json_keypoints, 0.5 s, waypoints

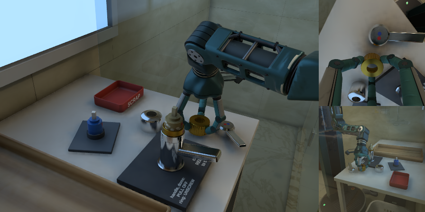R 395 -24 28, 0 0 -100, -59 81 0, 44, tips 0 -30 151, 27 16 152, -26 15 151. Base. Camera -2 442 434, 66 -55 -51, -63 -78 4
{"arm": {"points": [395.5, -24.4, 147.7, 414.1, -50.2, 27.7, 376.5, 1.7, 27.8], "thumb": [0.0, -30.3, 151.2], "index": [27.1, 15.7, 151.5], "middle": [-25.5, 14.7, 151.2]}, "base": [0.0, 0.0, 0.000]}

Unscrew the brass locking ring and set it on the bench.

{"arm": {"points": [394.7, -24.4, 140.1, 409.1, -44.6, 20.1, 380.0, -4.0, 20.2], "thumb": [0.0, -18.2, 147.2], "index": [11.1, 5.7, 145.5], "middle": [-9.5, 5.7, 145.2]}}
